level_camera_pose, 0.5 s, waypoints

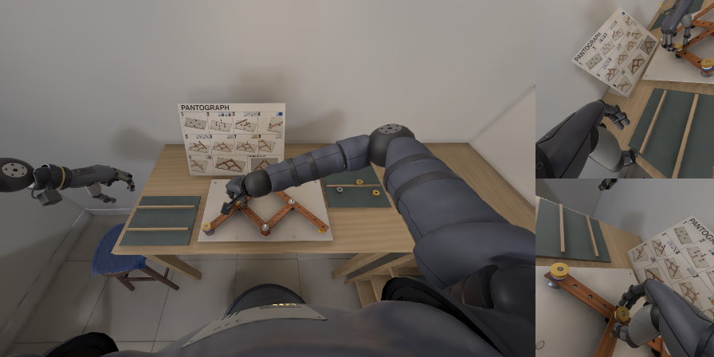R -106 571 332, 1 100 0, -72 1 69, 29, tips 15 25 124, 23 69 125, 7 69 125, -10 41 65, -21 39 59. L -475 488 311, 0 100 0, -56 0 -83, 41, tips 15 -19 124, 24 -75 125, 6 -75 125, -10 -40 65, -21 -39 59. Base. Head -9 53. Camera 639, 0 80 61, 100 0 0
R474643333501600500428501569029t500500500i500500500m500500500r500500500l500500500 L381622328500600500444500417041t500500500i500500500m500500500r500500500l500500500 B500500500 E500500

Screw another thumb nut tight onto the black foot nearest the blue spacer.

R474643334500600500401500512030r500500501l500500501 Ll500499499 E502500
